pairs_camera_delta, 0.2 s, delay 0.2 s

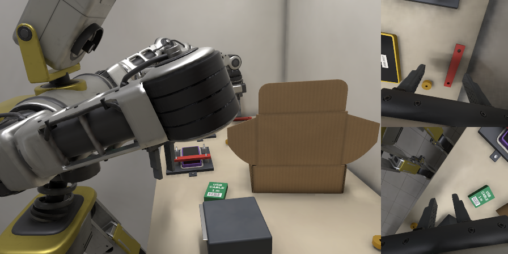R -61 99 636, 9 93 35, 62 -32 71, 32. L 204 -72 1186, 17 92 35, 4 -36 93, 78. Base. Camera 423, -9 -93 -35

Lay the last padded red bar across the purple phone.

R: position x=+0 y=+0 z=+0 | L: position x=+2 y=+26 z=+9 rotation rx=-0.6 ry=+3.5 rz=-9.0 | base forward=+0 left=+0 turn_left=+0.0
